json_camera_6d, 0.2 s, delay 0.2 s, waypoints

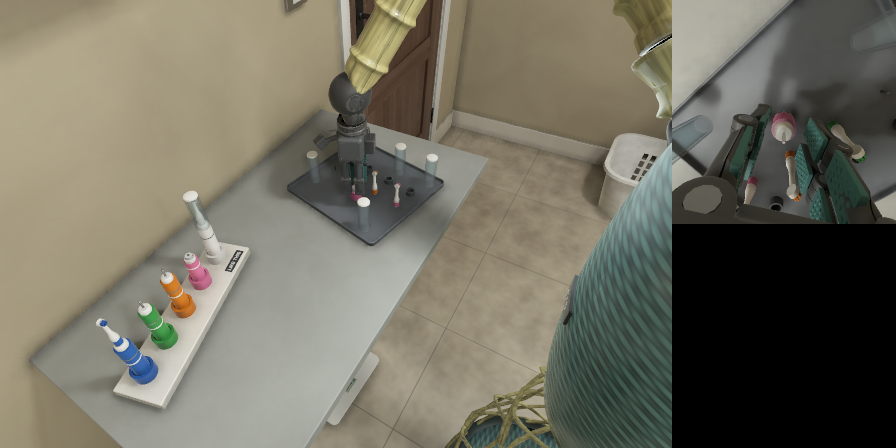R 46 -103 1016, 8 69 72, 18 -72 67, 39. Base. Camera 724, -7 -69 -72
{"arm": {"position": [0.046, -0.103, 1.016], "rotation": [-0.980, -0.082, 0.182, 0.184, -0.721, 0.668], "gripper": 0.039}, "base": [0.000, 0.000, 0.000]}

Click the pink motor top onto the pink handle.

{"arm": {"position": [0.048, -0.089, 1.030], "rotation": [-0.980, -0.084, 0.179, 0.184, -0.721, 0.668], "gripper": 0.039}, "base": [0.000, 0.000, 0.000]}
